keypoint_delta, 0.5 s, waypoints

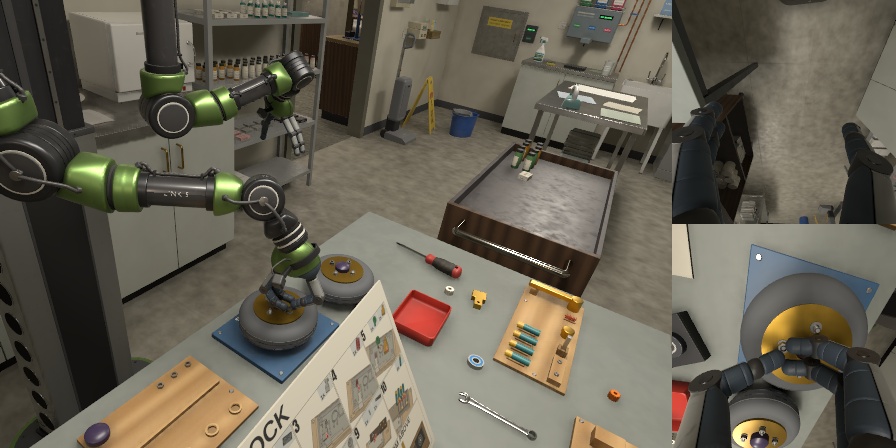R -20 569 640, -2 100 -1, -97 -2 24, 0, tips 0 -8 128, 12 10 131, -12 4 129. L -110 454 1229, 9 99 10, -79 1 61, 126, tips 0 75 145, 12 -74 147, -12 -74 147. Base. Camera 648, 6 50 86, 99 -12 0

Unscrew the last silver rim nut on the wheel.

R497500499507500504506501498t500504498i500494497 L500500500 B500500500
